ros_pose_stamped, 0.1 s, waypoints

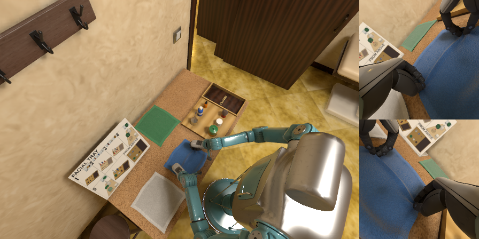R 469 -74 15, 1 1 -100, 99 16 1, 0, tips 15 42 122, 20 57 124, 4 57 124. L 480 117 15, 1 0 -100, -96 26 -1, 0, tips 17 -44 122, 22 -57 124, 4 -56 123. Base. Camera 345 327 1223, 25 -39 -89, -83 -56 1
right_pose: {position: {x: 0.4693, y: -0.0738, z: 0.0151}, orientation: {x: 0.648, y: 0.761, z: 0.005, w: 0.002}}
right_gripper: {position: 0.0000}
right_thumb: {thumb_x: 0.0155, thumb_y: 0.0422, thumb_z: 0.1219}
right_index: {index_x: 0.0198, index_y: 0.0574, index_z: 0.1242}
right_middle: {middle_x: 0.0044, middle_y: 0.0570, middle_z: 0.1235}
left_pose: {position: {x: 0.4798, y: 0.1171, z: 0.0154}, orientation: {x: -0.607, y: 0.795, z: -0.003, w: 0.001}}
left_gripper: {position: 0.0000}
left_thumb: {thumb_x: 0.0169, thumb_y: -0.0438, thumb_z: 0.1216}
left_index: {index_x: 0.0220, index_y: -0.0570, index_z: 0.1244}
left_middle: {middle_x: 0.0045, middle_y: -0.0556, middle_z: 0.1232}
base: {forward: 0.0000, left: 0.0000, turn_left: 0.000}

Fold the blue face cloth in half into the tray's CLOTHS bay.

right_pose: {position: {x: 0.4678, y: -0.0754, z: 0.0112}, orientation: {x: 0.648, y: 0.761, z: 0.003, w: 0.002}}
right_thumb: {thumb_x: 0.0198, thumb_y: 0.0731, thumb_z: 0.1051}
right_index: {index_x: 0.0200, index_y: 0.0329, index_z: 0.1125}
right_middle: {middle_x: 0.0046, middle_y: 0.0454, middle_z: 0.1189}
left_pose: {position: {x: 0.4781, y: 0.1171, z: 0.0110}, orientation: {x: -0.606, y: 0.795, z: 0.000, w: 0.001}}
left_gripper: {position: 0.0008}
left_thumb: {thumb_x: 0.0205, thumb_y: -0.0737, thumb_z: 0.1054}
left_index: {index_x: 0.0192, index_y: -0.0342, index_z: 0.1133}
left_middle: {middle_x: 0.0050, middle_y: -0.0470, middle_z: 0.1192}
base: {forward: 0.0002, left: 0.0001, turn_left: 0.000}
